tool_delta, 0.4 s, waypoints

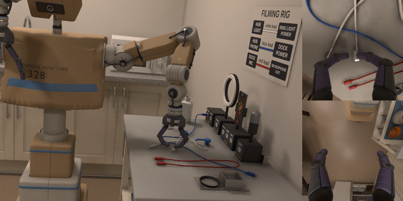R -454 236 1002, 0 100 0, 99 0 13, 126, tips 0 -74 146, 0 74 147. L 141 525 1233, 4 100 -1, 96 -4 -27, 17, tips 0 17 130, 0 -16 130. Base. Camera 533, 3 26 96, 99 -11 0

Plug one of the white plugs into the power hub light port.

R500500500 L500501501496501500503t500501500i500499500 B500500500
